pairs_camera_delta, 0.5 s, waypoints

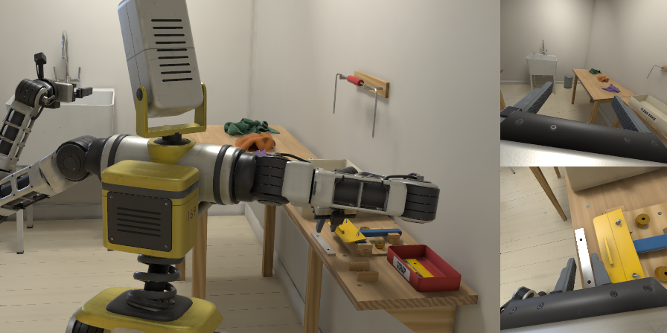R 206 165 1786, -14 62 77, 98 -2 20, 29. L -499 -216 1808, 17 -18 97, 98 14 -15, 110. Base. Camera 1495, 4 -96 -26

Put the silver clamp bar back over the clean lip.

R: position x=-1 y=+11 z=+7 rotation rx=-0.1 ry=-0.1 rz=+0.1 grip=+2 | L: position x=+0 y=+0 z=+0
